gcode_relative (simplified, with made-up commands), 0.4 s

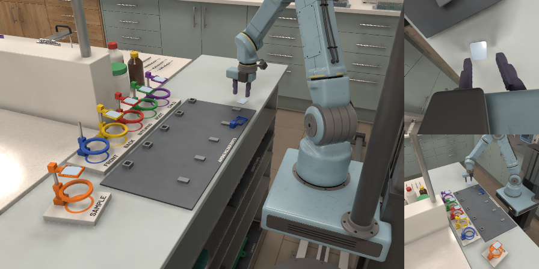R 379 -263 938, 0 1 -100, 99 -17 0, 40. Camera 20 972 1529, 34 -79 -51, -92 -39 -2

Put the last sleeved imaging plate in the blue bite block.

G91 G1 X-3.7 Y-3.2 Z-1.6
